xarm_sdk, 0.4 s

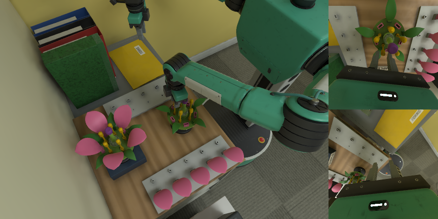R 518 -341 1087, -8 4 -100, -63 -77 2, 34. L 543 -18 996, -1 0 -100, 17 99 0, 24. Base. Camera 799 349 1716, -24 -43 -87, -87 50 -1
right.set_servo_cartesian([517.7, -340.8, 1086.5, 179.1, 5.1, -39.4])
right.set_gripper_position(263)
left.set_servo_cartesian([542.7, -17.8, 996.2, 180.0, -0.4, 170.1])
left.set_gripper_position(186)
base.move(0.0, 0.0, 0.0)

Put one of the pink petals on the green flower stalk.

right.set_servo_cartesian([517.2, -340.9, 1086.7, 179.0, 5.0, -39.4])
left.set_servo_cartesian([527.5, 14.8, 1048.1, 179.9, -0.5, 159.8])
left.set_gripper_position(495)
base.move(-0.1, 0.0, 0.0)
